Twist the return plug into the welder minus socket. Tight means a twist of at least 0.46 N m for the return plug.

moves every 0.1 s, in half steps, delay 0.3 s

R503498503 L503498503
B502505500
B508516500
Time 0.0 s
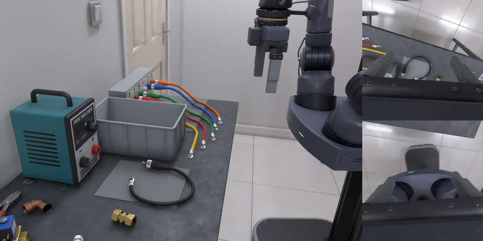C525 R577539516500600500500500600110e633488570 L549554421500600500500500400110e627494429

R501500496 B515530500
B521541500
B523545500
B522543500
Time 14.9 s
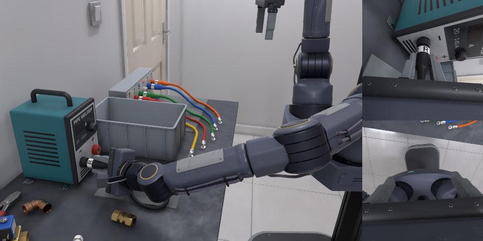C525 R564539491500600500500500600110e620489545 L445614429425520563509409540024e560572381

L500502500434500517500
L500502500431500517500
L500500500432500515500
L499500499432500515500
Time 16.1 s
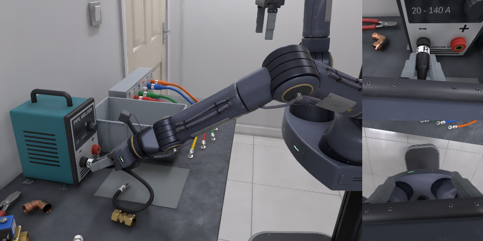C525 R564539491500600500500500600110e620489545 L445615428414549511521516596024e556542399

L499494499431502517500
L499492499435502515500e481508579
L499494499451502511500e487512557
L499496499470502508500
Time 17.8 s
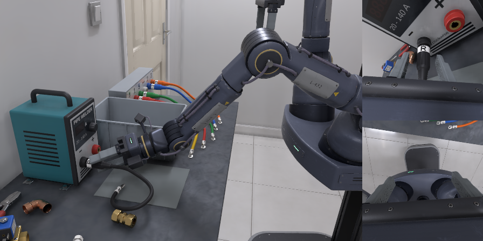C525 R564539491500600500500500600110e620488546 L445614427407529480513581558050e549538427

L531456508532500492500
L545436505542500491500
L556420493545500491500
L559418485539500491500
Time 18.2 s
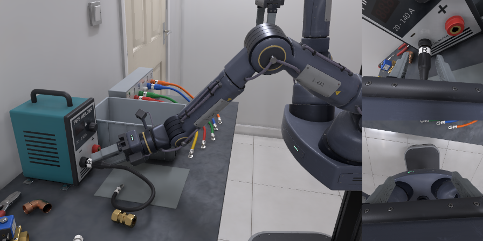C525 R564539491500600500500500600110e620489545 L447612428407533482515575564050e551535425

L553426479532500492500
L548436479525502494500
L537456482518502495500
L524468487511500497500
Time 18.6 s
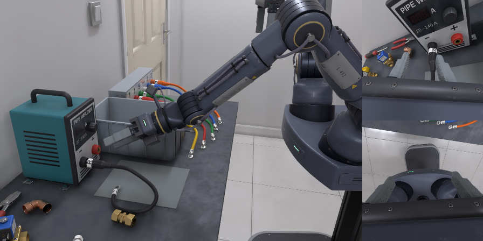C525 R564539491500600500500500600110e620489545 L458596426410542493518552583050e563519414

L513484496
L506492500
hold
hold
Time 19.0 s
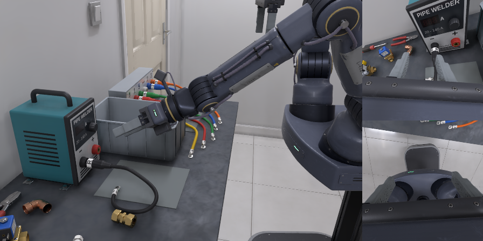C525 R564539491500600500500500600110e620489545 L464588423411545499520542589050e574512407

hold
hold
hold
hold
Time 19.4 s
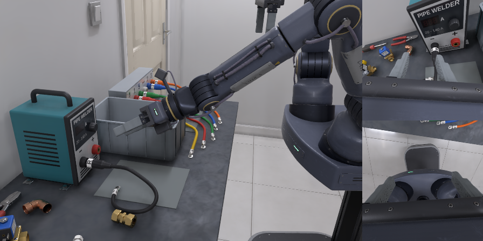C525 R564539491500600500500500600110e620488545 L465588423411545499520542589050e575511407

hold
hold
hold
hold
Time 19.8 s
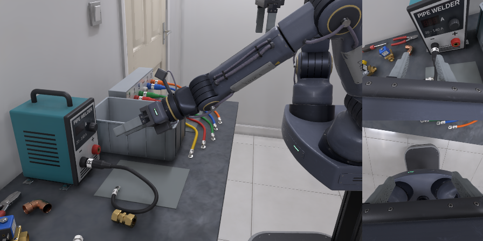C525 R564539491500600500500500600110e620488545 L465587423411545499520542589050e575511407

done
